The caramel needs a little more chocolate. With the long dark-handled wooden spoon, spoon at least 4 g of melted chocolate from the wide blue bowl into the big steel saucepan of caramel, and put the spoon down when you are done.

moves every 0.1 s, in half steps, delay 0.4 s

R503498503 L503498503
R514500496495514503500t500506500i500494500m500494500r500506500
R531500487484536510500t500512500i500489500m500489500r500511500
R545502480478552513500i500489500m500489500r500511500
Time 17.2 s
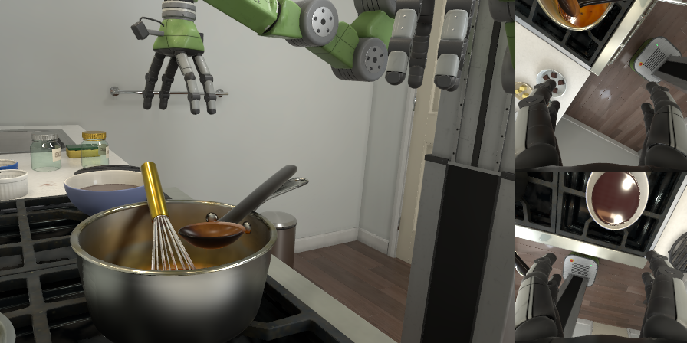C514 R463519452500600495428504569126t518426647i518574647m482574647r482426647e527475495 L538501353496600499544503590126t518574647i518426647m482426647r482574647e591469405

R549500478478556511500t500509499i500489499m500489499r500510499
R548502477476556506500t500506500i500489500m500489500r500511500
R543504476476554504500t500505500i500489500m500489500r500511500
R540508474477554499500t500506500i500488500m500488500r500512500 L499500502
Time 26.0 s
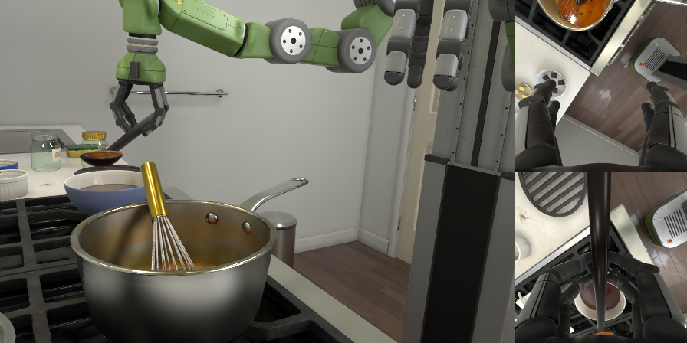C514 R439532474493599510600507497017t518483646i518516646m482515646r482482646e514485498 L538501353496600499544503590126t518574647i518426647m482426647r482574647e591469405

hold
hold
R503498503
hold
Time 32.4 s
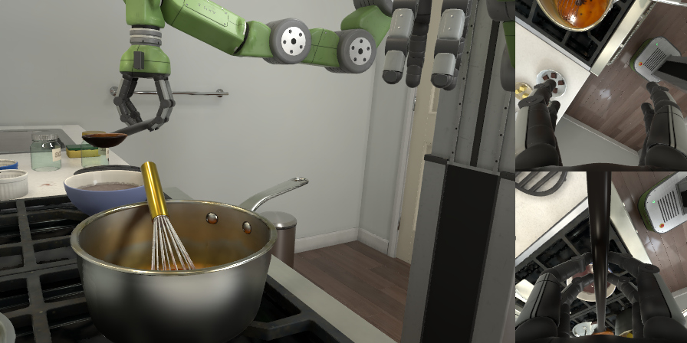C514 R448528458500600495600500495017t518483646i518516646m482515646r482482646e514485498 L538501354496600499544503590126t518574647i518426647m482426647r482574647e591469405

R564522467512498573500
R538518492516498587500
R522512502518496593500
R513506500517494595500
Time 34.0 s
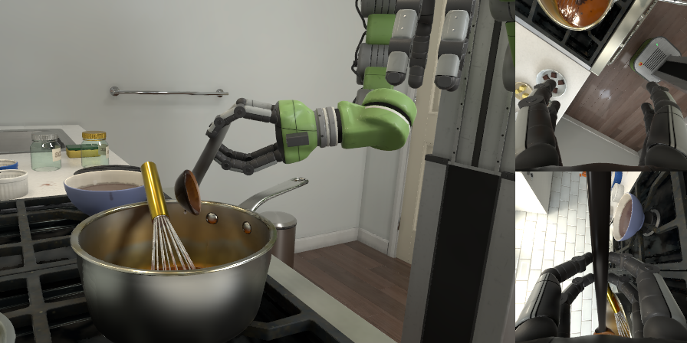C514 R485528414402517505518597514017t518483646i518516646m482516646r482483646e566520486 L538501353496600499544503590126t518574647i518426647m482426647r482574647e591469405

R500498503
hold
hold
hold
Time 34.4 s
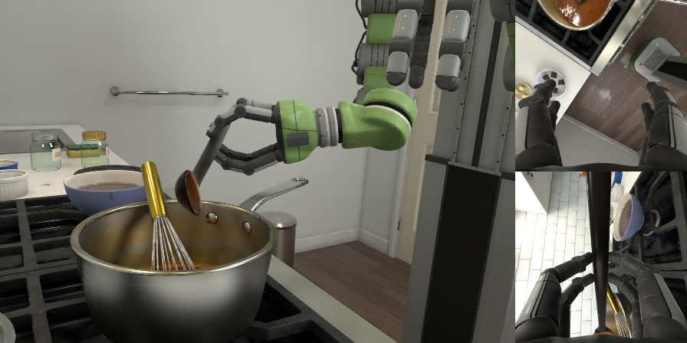C514 R485528414402517505518597514017t518483646i518516646m482516646r482483646e566520486 L538501353496600499544503590126t518574647i518426647m482426647r482574647e591469405

hold
R499498504
hold
hold
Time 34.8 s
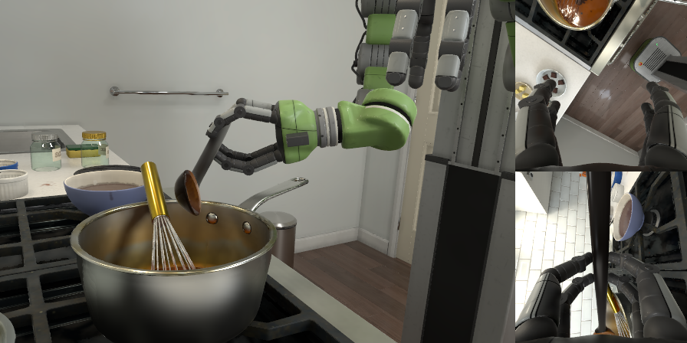C514 R485528414402517505518597514017t518483646i518516646m482516646r482483646e566520486 L538501353496600499544503590126t518574647i518426647m482426647r482574647e591469405

hold
hold
hold
hold
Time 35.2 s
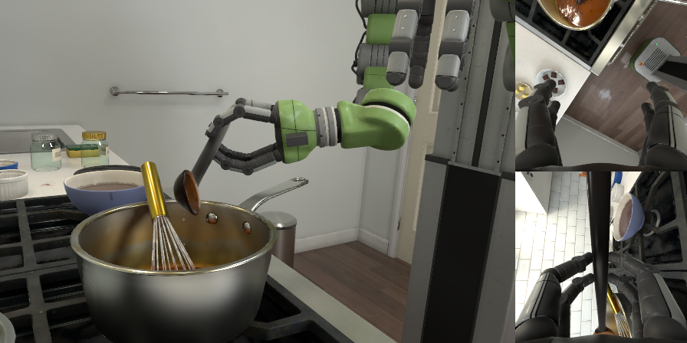C514 R485528414402517505518597514017t518483646i518516646m482516646r482483646e565520486 L538501353496600499544503590126t518574647i518426647m482426647r482574647e591469405

R500498503497502485500
R500496503496504471500
R500492503494504464500
R499494504494504461500
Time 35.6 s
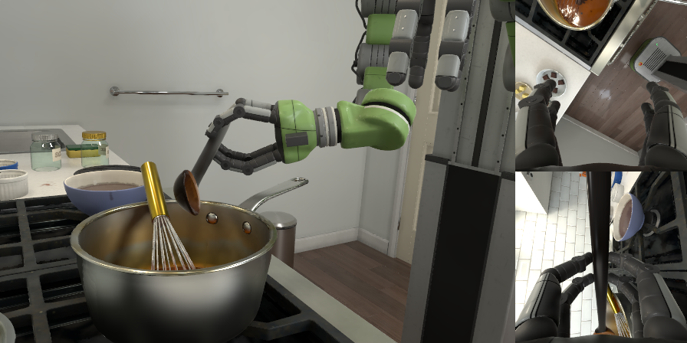C514 R485528414402517505518597514017t518483646i518516646m482516646r482483646e565520486 L538501353496600499544503590126t518574647i518426647m482426647r482574647e591469405

R497494503493506455500
R496492502493506452500
R496490502491504448500
R495490503489504447500
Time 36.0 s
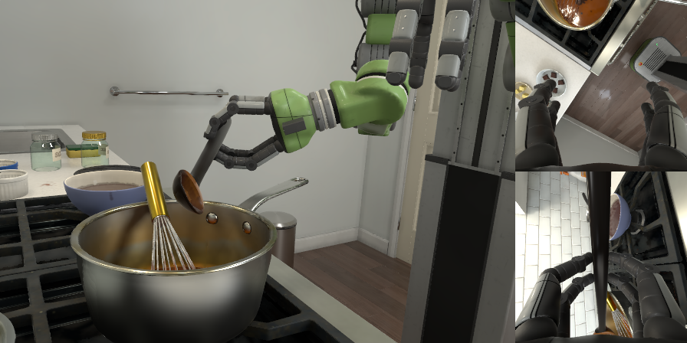C514 R485529414407537507537592511017t518483646i518516646m482516646r482483646e564518484 L538501353496600499544503590126t518574647i518426647m482426647r482574647e591469405

R489488507490504443500
R484484510490504437500
R475478518487504434500
R460476529487504434500
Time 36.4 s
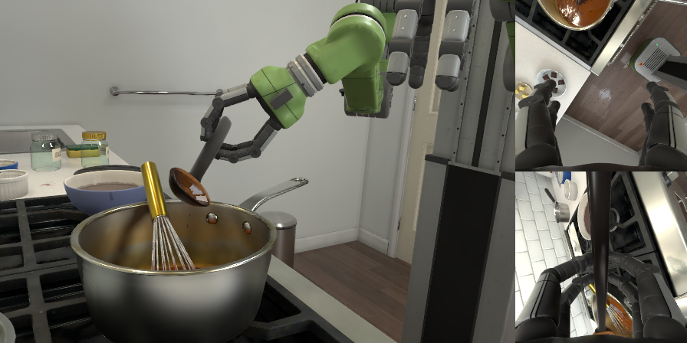C514 R484528414429570507570571504017t518483646i518516646m482516646r482483646e557509478 L538501353496600499544503590126t518574647i518426647m482426647r482574647e591469405

R428478562489502439500
R397482602489502447500
R376492649492502462500
R372502682498500480500
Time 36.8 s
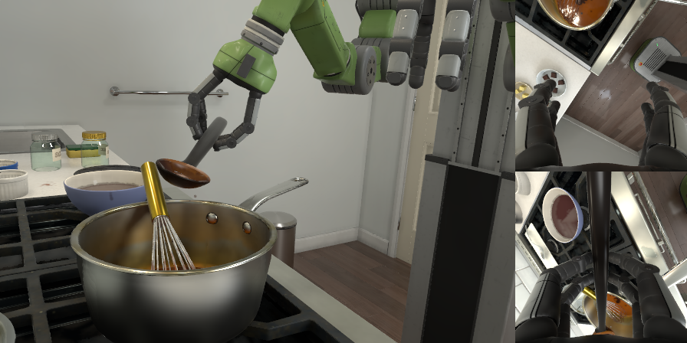C514 R481526416462592503592538498017t518483646i518516646m482516646r482483646e546499475 L538501353496600499544503590126t518574647i518426647m482426647r482574647e591469405

R380520697504500495500
R397534690509500502500
R429536644516502506500
R463526589520500507500
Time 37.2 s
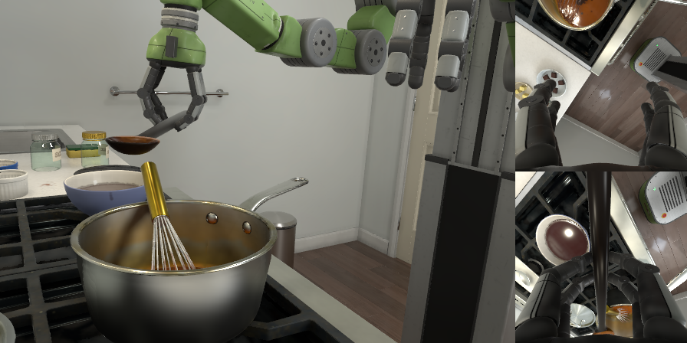C514 R460524439495600498600505496017t518483646i518516646m482516646r482483646e525486483 L538501353496600499544503590126t518574647i518426647m482426647r482574647e591469405

R486516548528498507500
R497510531530498507500
R503504515532498508500
R503502503529498509500
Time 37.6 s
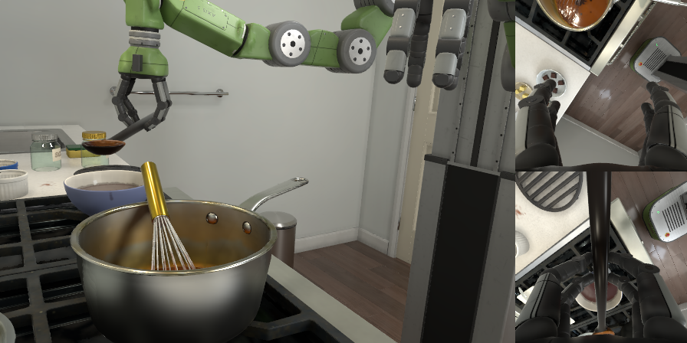C514 R441531473495600504600505496017t518483646i518516646m482516646r482483646e514487498 L538501354496600499544503590126t518574647i518426647m482426647r482574647e591469405

R502498491528498510500
R500498487528496510500
R503498484525496508500
R501498483522496505500
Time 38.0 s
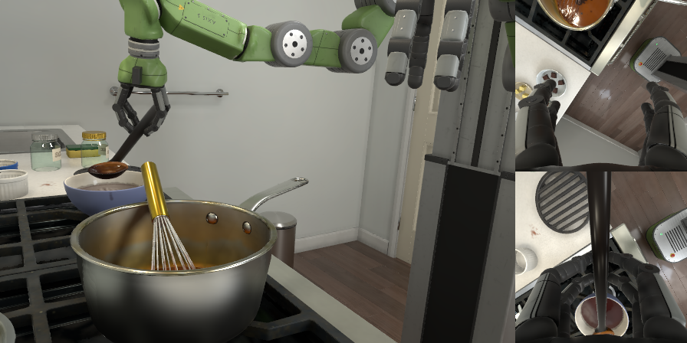C514 R439533479490596525599511499017t518483646i518516646m482516646r482483646e515487497 L538501353496600499544503590126t518574647i518426647m482426647r482574647e591469405

R502500486517498504500
R502500488514500502500
R502500491511500499500
R502500494508500499500
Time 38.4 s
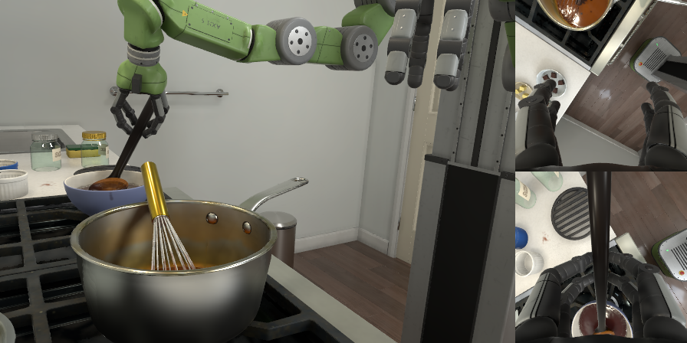C514 R439533476483589543599516504017t518483646i518516646m482516646r482483646e516485489 L538501353496600499544503590126t518574647i518426647m482426647r482574647e591469405

R503500497506500499500
hold
hold
hold
